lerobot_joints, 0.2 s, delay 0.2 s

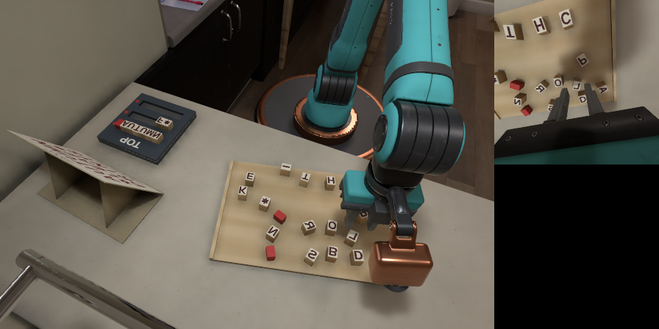R joints 2 11 98 0 71 -3, 750 -20 856, 0 -1 -100, -3 100 -1, 30. Camera 1045 -190 1363, -61 -8 -79, -15 99 2
{"j1.pos": 1.5, "j2.pos": 10.5, "j3.pos": 98.3, "j4.pos": -0.4, "j5.pos": 71.1, "j6.pos": -3.3, "grip.pos": 27}

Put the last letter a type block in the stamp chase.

{"j1.pos": -2.9, "j2.pos": 13.5, "j3.pos": 95.5, "j4.pos": 0.2, "j5.pos": 70.9, "j6.pos": -12.2, "grip.pos": 27}
